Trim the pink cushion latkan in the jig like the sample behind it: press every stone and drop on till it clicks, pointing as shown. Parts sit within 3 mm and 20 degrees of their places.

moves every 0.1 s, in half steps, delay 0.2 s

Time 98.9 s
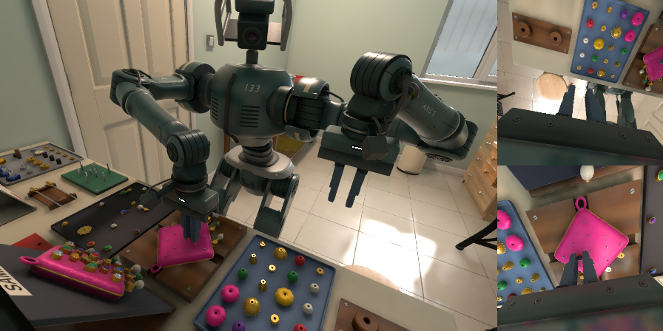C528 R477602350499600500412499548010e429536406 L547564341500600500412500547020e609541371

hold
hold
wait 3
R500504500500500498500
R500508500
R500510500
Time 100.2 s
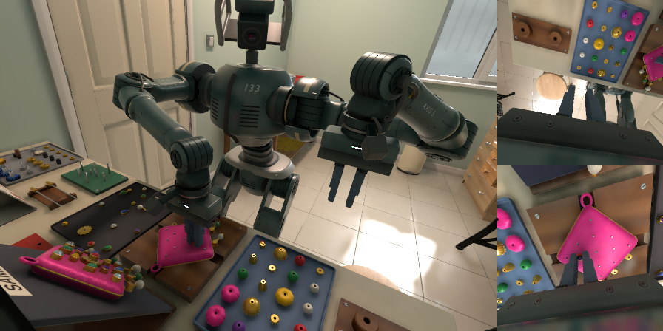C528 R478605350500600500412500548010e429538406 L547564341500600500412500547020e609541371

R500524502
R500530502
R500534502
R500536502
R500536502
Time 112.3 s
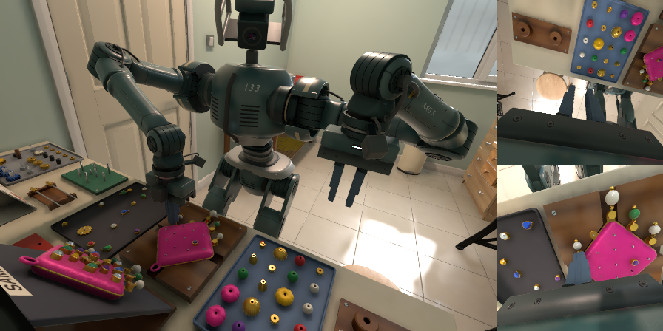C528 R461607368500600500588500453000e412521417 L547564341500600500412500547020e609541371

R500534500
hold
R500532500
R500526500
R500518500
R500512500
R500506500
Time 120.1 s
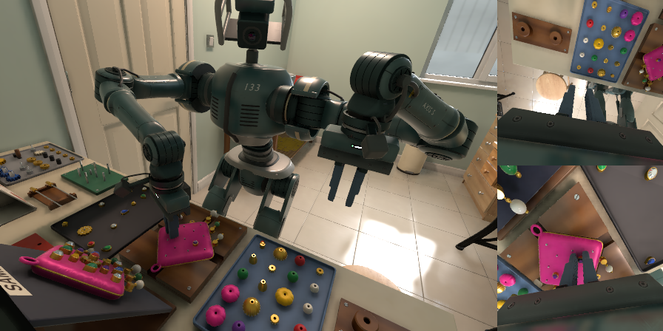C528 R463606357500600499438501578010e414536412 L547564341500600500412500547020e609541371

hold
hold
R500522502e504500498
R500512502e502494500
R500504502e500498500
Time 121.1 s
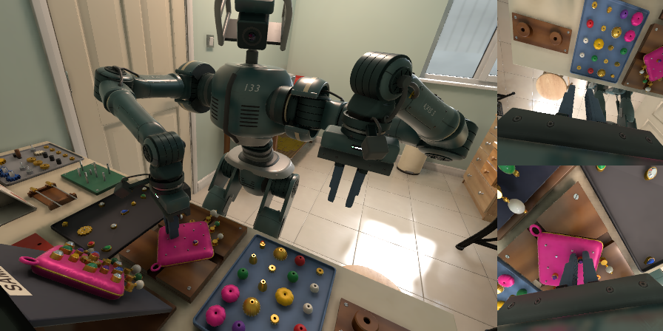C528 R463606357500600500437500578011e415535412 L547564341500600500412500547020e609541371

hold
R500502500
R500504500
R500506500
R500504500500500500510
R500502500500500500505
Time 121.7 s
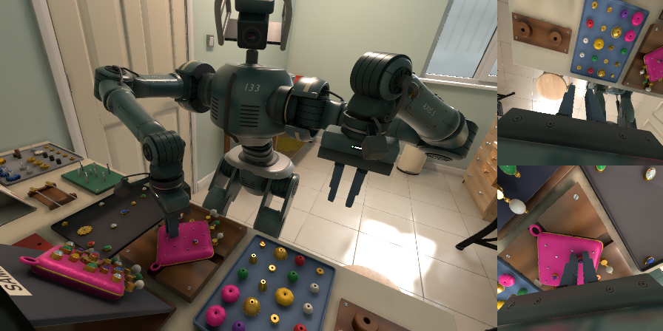C528 R463606357500600500437500578010e414535412 L547564341500600500412500547020e609541371

hold
hold
hold
hold
R500486500
R498474500500500500522
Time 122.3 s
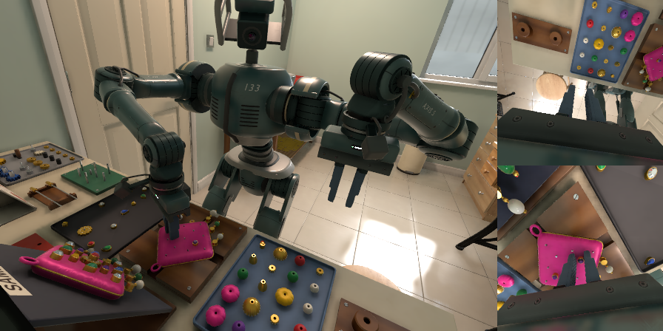C528 R463606357500600500437500578015e414535412 L547564341500600500412500547020e609541371

R486472501
R468476502
R442480505
R415486507
R391492510
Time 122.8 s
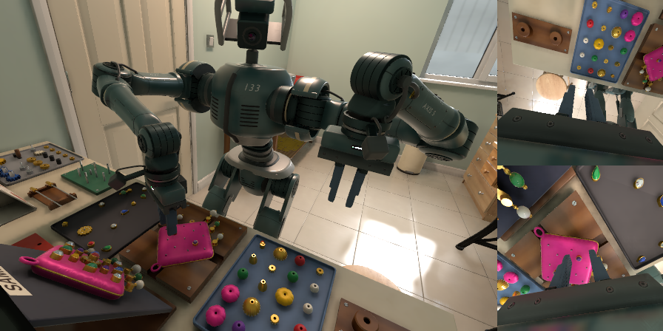C528 R458600357500600500437500578037e410532415 L547564341500600500412500547020e609541371

R377498511
R371508513
R373516513
R385524510
R401528509e472514531
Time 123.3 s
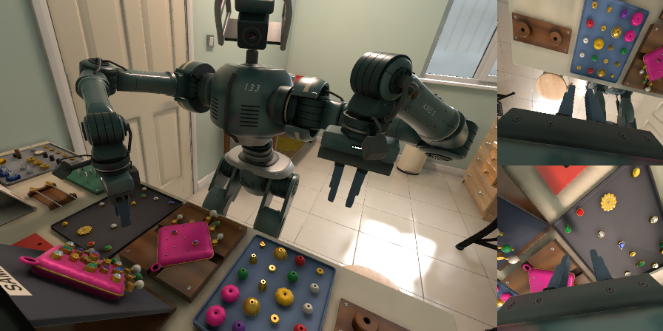C528 R428600360501600500437501578037e394534428 L547564341500600500412500547020e609541371

R430528506e483512519
R456524504e491508510
R480518503e496508504
R494508500
R500502500
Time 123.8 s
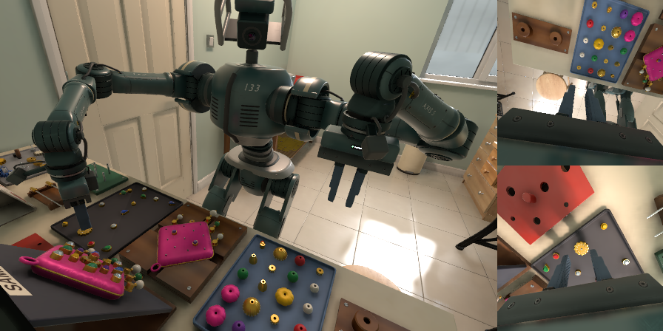C528 R408607362501600500437501578037e390537433 L547564341500600500412500547020e609541371

hold
R502500500
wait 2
R502506500
R502512500500500502500
R502518500
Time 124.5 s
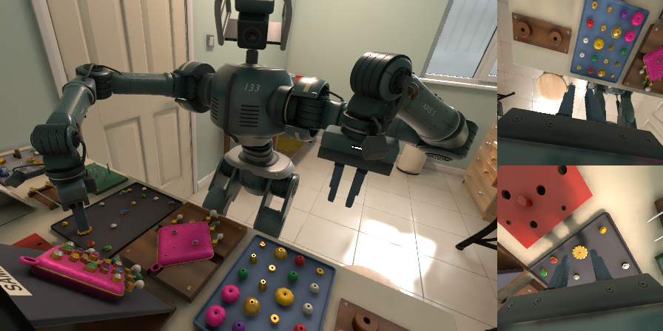C528 R408607362500600500438501578037e390538433 L547564341500600500412500547020e609541371

R500518500
R500518500
R500514500
R500508500
hold
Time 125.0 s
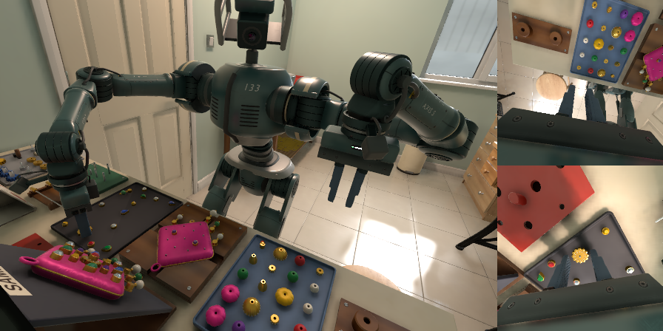C528 R408612362500600500438500578037e390540433 L547564341500600500412500547020e609541371

R500502500
R500502500500498500462
hold
hold
hold
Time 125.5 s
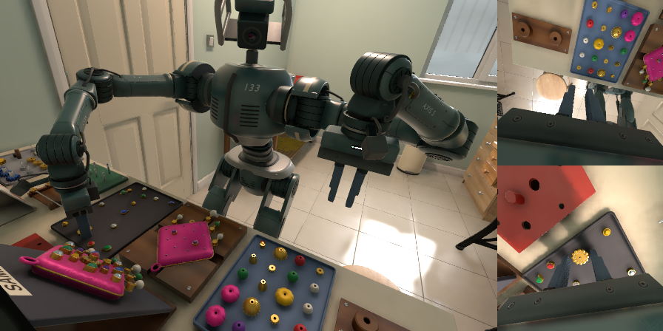C528 R408612362500600500437500578031e390540432 L547564341500600500412500547020e609541371

hold
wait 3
R500486500
R502472500
R512462499500504500500
R526460495500506500500
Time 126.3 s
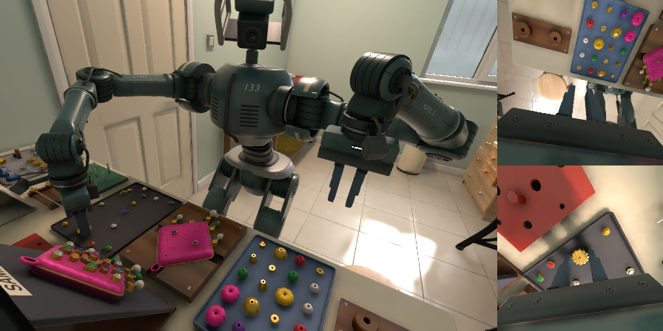C528 R409610362500600500437500578030e390539433 L547564341500600500412500547020e609541371

R551460491502508500500
R575462488500512500500
R597472487500518500500
R611480486500520500500e544480458
R623492485500522498500e555484451
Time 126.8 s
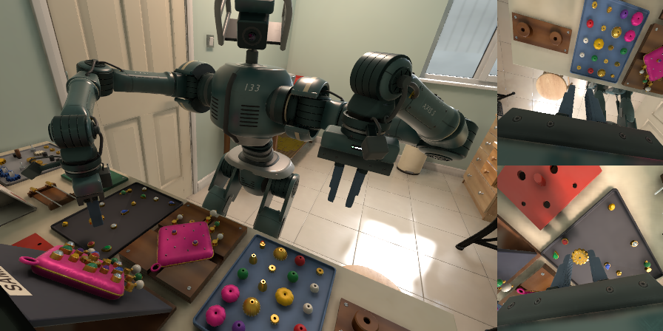C528 R424600360499600500445500584030e395533428 L547564341500600500412500547020e609541371

R627498483500522498500
R625504483498522500500
R619510485498522500500
R603514488500520498500
R585514491500516498500
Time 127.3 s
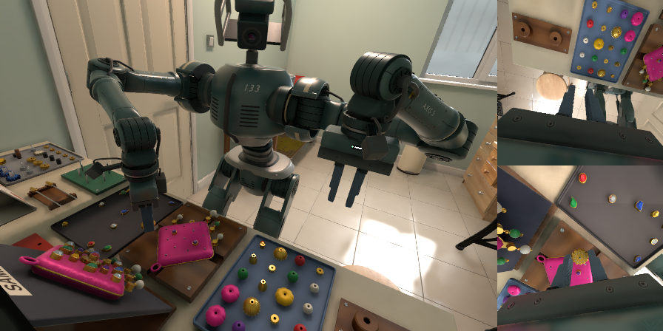C528 R457600356499600500463500593030e412532414 L547564341500600500412500547020e609541371

R560512493500510500500
R536508496498506500500
R516506497
hold
hold
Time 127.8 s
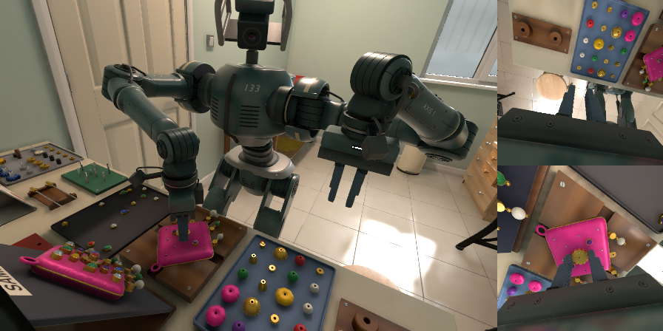C528 R471603354500600500472500596030e422534409 L547564341500600500412500547020e609541371

hold
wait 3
R498506502
R498510502
R498512502
R500510500
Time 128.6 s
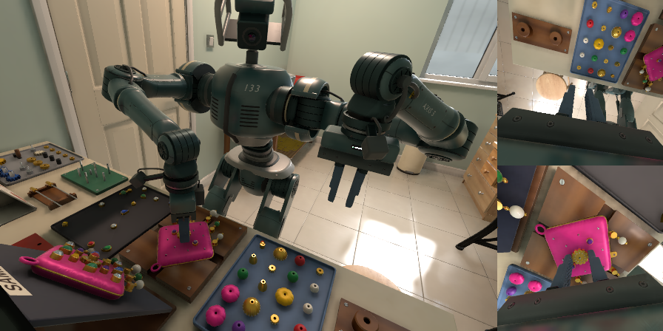C528 R471604354500600500471500596030e422534409 L547564341500600500412500547020e609541371

R500510500
R500510500
R500512500
R500514500
R500520500502500500500
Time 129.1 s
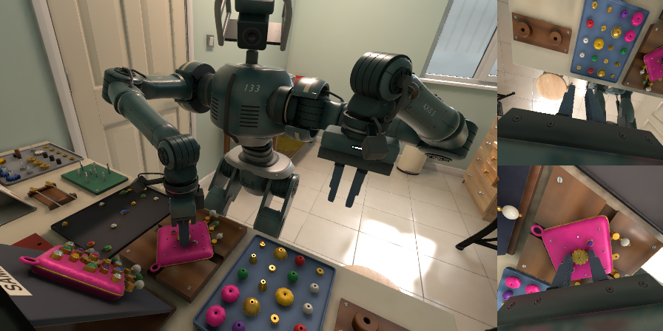C528 R471606354500600500472500596030e422535409 L547564341500600500412500547020e609541371

R500526500
R500530500
R500534500
hold
hold
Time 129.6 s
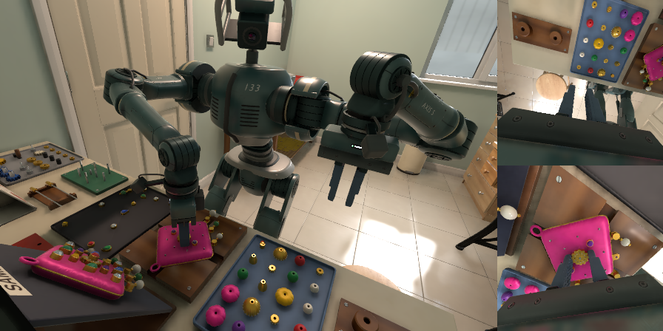C528 R471606354500600500472500596030e422536409 L547564341499600500412500547020e609541371

hold
R500524500
R500514500
R500506500
R500500500
R500496500
R500494500
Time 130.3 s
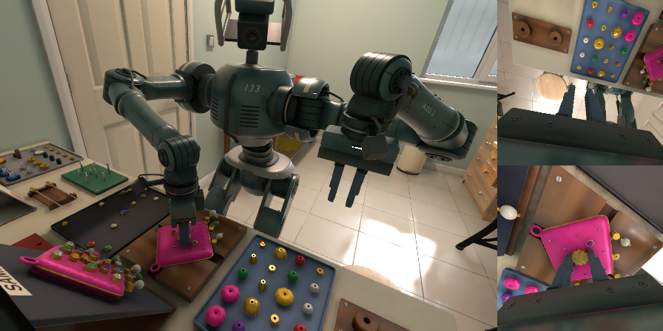C528 R471606354500600500472500596030e422536409 L547564341500600500412500547020e609541371

hold
hold
hold
R500502500
R500504500
R500506500
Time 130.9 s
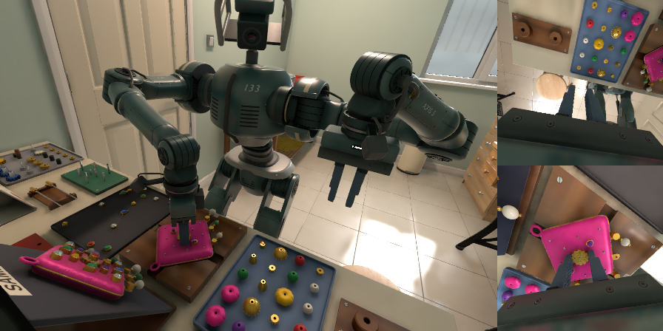C528 R471606354500600500472499596030e422535409 L547564341500600500412500547020e609541371

R500504500500500500510
R500502500500500500506
hold
hold
hold
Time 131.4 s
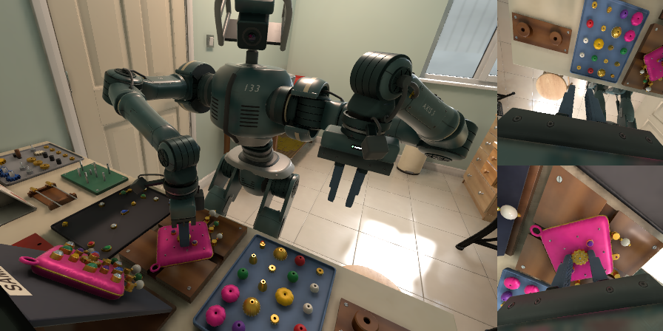C528 R471606354500600500472500596031e422536409 L547564341500600500412500547020e609541371

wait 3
R500488500
R498476500500500500484
R486470499500494500500
R470474498500488500500
R444482497500476500500
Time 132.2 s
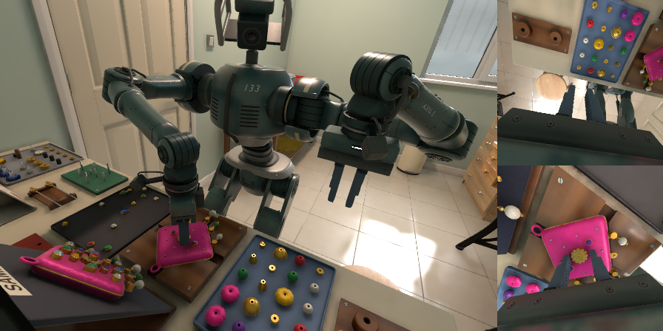C528 R470603354500600500471500596029e421534409 L547564341500600500412500547020e609541371

R420488498500466500500
R396492498500456500500
R384498498500450500500
R378508495502446500500
R380516495502448500500e456512532
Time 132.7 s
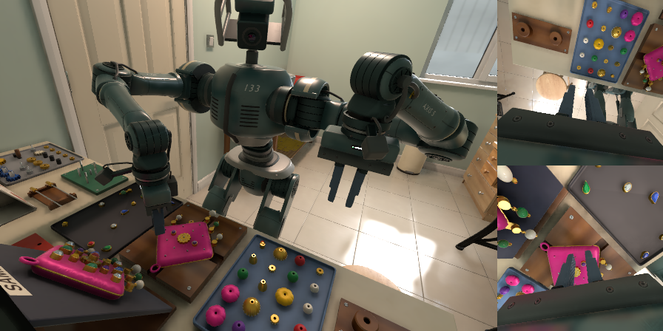C528 R451599354500600500444500583020e408534417 L547564341500600500412500547020e609541371

R390524498500452500500
R408528499500460500500
R434528498500470502500
R458522498500480502500
R480516499
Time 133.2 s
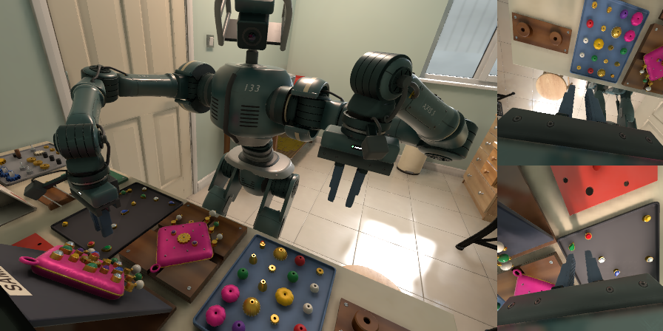C528 R422604353501600500415501553020e399538423 L546564341500600500412500547020e609541371

R494510500500498500500
hold
hold
hold
hold
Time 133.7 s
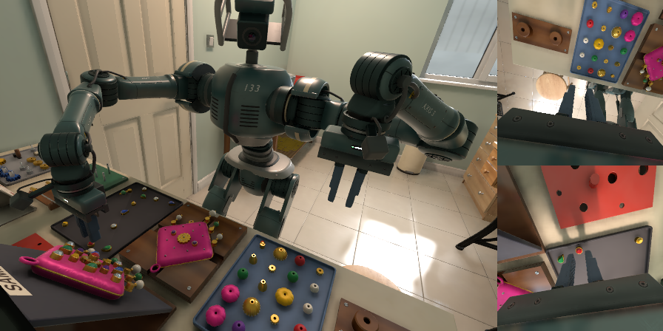C528 R419608352500600500412500548020e398540424 L547564341500600500412500547020e609541371

hold
R500506498
R500510498
R500516498
R500516500
R500516500
R500512500
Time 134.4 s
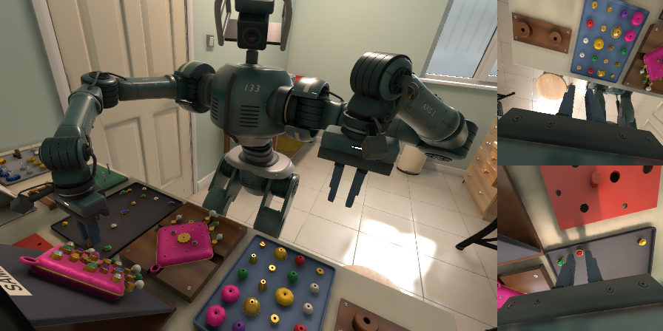C528 R419610352500600500412500548020e399541423 L547564341500600500412500547020e609541371

R500508500
R500504500
hold
R500500500500500500480
hold
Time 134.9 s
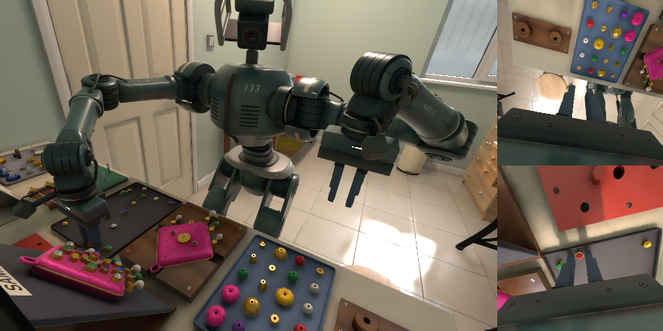C528 R419612352500600500412500548020e399542423 L547564341500600500412500547020e609541371

hold
hold
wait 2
R500488500
R502474500
R514462501
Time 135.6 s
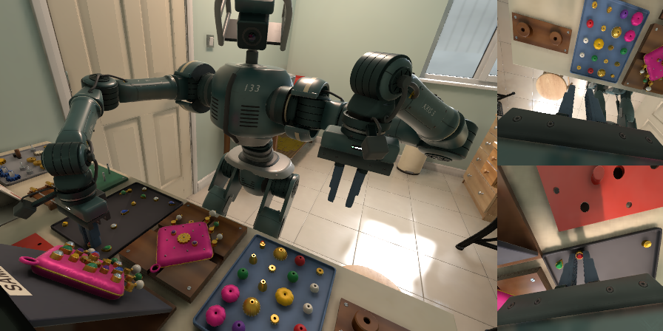C528 R419612352500600500412500548012e399542423 L547564341500600500412500547020e609541371

R530458502
R558458503
R582460503
R604470504
R618480505
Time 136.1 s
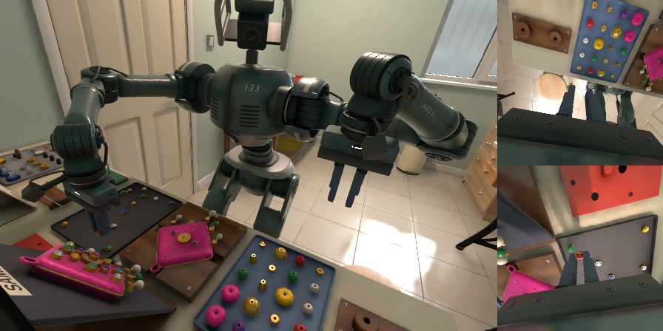C528 R430601353500600500412500548012e401536421 L547564341500600500412500547020e609541371

R626494507e552484465
R622502507
R610508506
R594510505
R568510504
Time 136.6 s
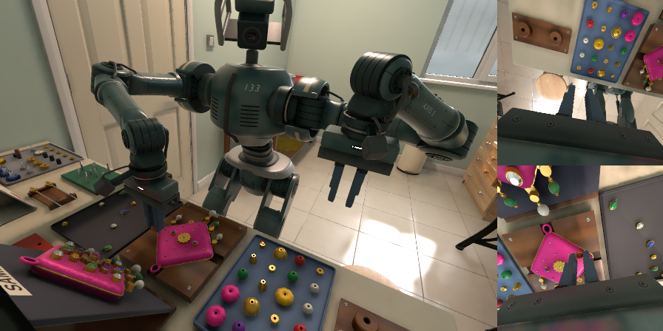C528 R461599355500600500412499548012e415533412 L547564341500600500412500547020e609541371

R544508502
R520504501
hold
hold
hold
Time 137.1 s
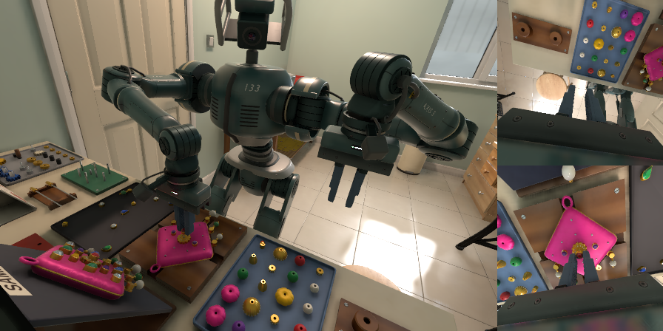C528 R472601355500600500412500548012e421534409 L547564341500600500412500547020e609541371

R500502500
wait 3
R498504498498500500500
R498508498
R498510500
R500510500
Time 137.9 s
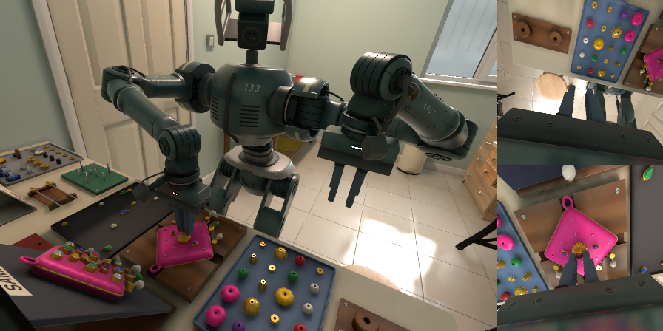C528 R471602355500600500412500548012e421535409 L547564341500600500412500547020e609541371

R500512500
R500512500
R500512500
R500516500
R500522500
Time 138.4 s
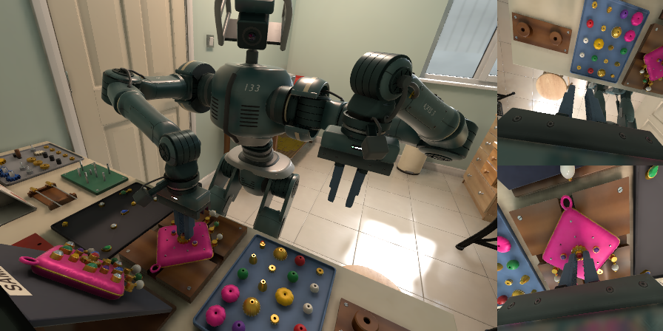C528 R471604355500600499412500548012e421536409 L547564341500600500412500547020e609541371

R500528500
R500532500
R500534500
R500536500
hold
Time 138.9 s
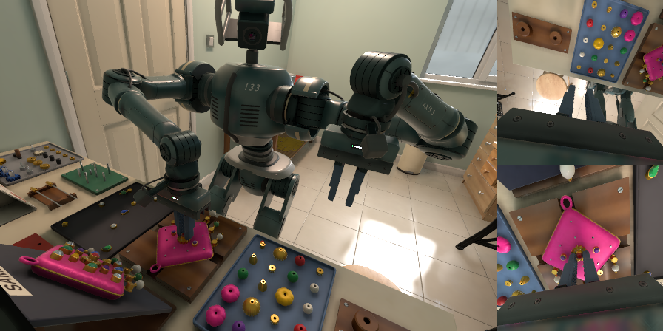C528 R471605355500600498412500548013e421536409 L547564341500600500412500547020e609541371

hold
R500522500
R500512500
R500504500
R500498500
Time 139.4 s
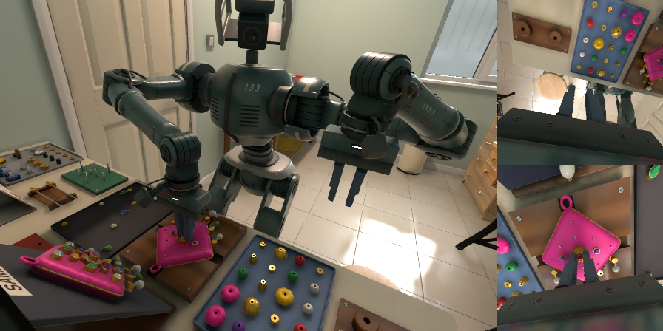C528 R471605355500600499412500548012e421536409 L547564341500600500412500547020e609541371

R500494500
R500492500
hold
hold
hold
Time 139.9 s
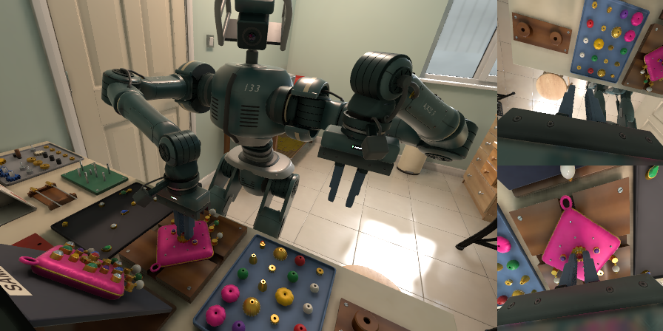C528 R471604355500600500412500548012e421536409 L547564341500600500412500547020e609541371

R500496500
R500492500
hold
R500496500
hold
hold
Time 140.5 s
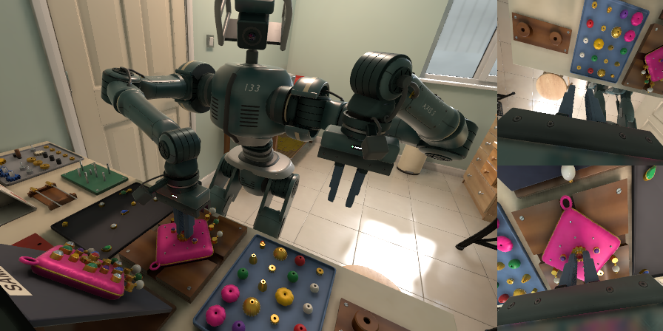C528 R471603355500600500412500548012e421535409 L547564341500600500412500547020e609541371

hold
R500508500
R500514500
R500512500
R500506500500500500510
R500502500500500500507
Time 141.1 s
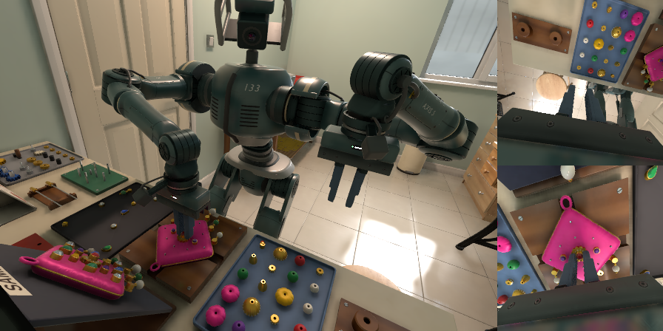C528 R471604355500600500412500548012e421536409 L547564341500600500412500547020e609541371

hold
hold
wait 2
R500490500
R500480502
R491478510500508500500
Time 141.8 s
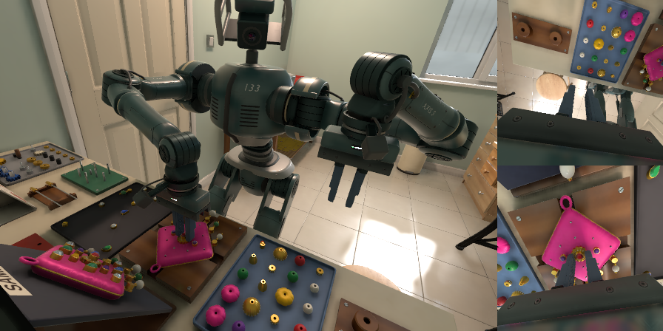C528 R471604355500600500412500548019e421536409 L547564341500600500412500547020e609541371

R481482519500516500500
R464486536500530500500
R451490553500544498500
R434492570500558498500e425472554
R423494580502568500500
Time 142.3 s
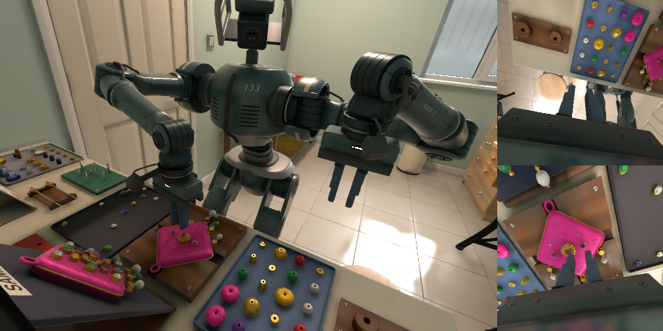C528 R464600362500600499424501565019e411532415 L547564341499600500412500547020e609541371

R417496590502576500500
R413502593502578498500
R415510591500576498500
R419520588502574500500
R430524576502564500500e451498583
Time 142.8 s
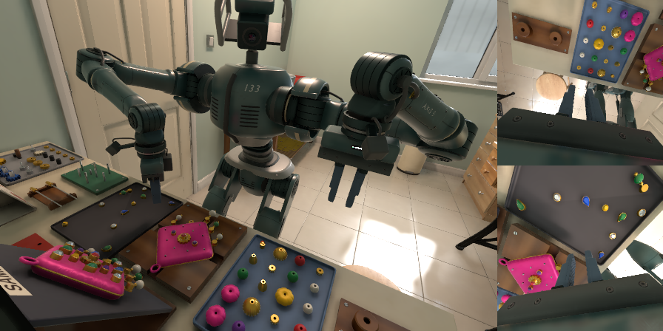C528 R442600385501600499481501598019e390527436 L546564341499600500412500547020e609541371

R440526563502552500500e464504570
R460526544502538500500
R474524527502524500500
R487518513
R496510504500502502500
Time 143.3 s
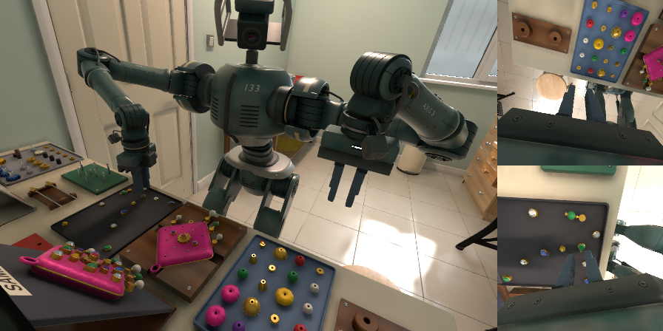C528 R429606400501600500524500597019e380529453 L546564341500600500412500547020e609541371

R500504500
R500502500500500500500
hold
hold
hold
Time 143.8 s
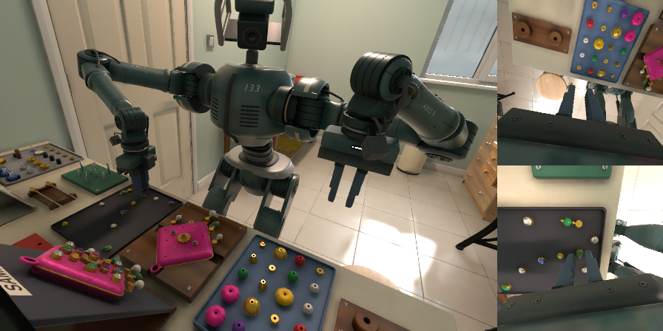C528 R428608401500600500525500597019e380530453 L547564341500600500412500547020e609541371

R500504498
R500510500500498500500
R500516500
R500518500
R500516500
R500512500
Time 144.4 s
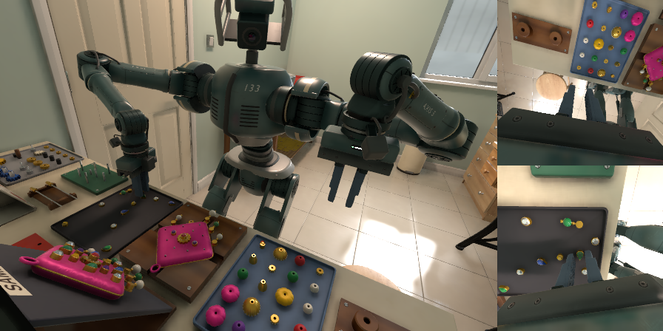C528 R428610400500600500525500597019e380531453 L547564341500600500412500547020e609541371

R500508500
hold
hold
R500500500500500502480
hold
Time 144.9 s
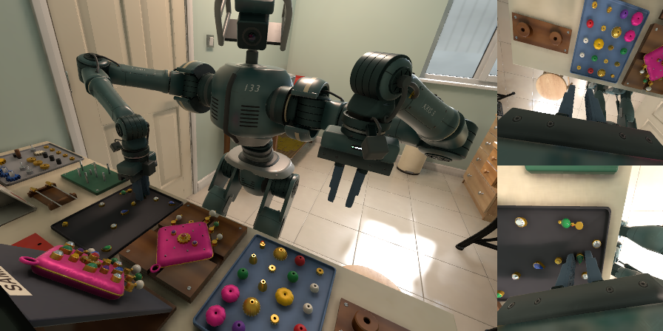C528 R428612400500600500525500597019e380532452 L547564341500600500412500547020e609541371

R500500500500500500500
hold
hold
hold
R500488500
